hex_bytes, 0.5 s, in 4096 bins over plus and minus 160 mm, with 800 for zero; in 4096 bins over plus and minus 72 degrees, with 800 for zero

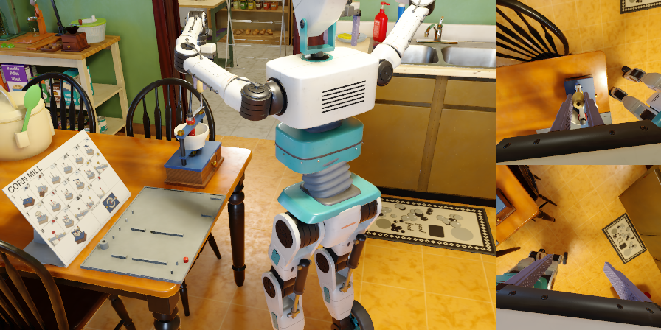R 358 517 1882, 0 100 0, 86 0 51, 128. L -207 641 1801, -2 100 -4, 96 1 -28, 26. Base. Camera 1732, -1 49 87, 100 3 0

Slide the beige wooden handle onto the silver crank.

8008008008008008000008037FBA34800800800FFF800800800
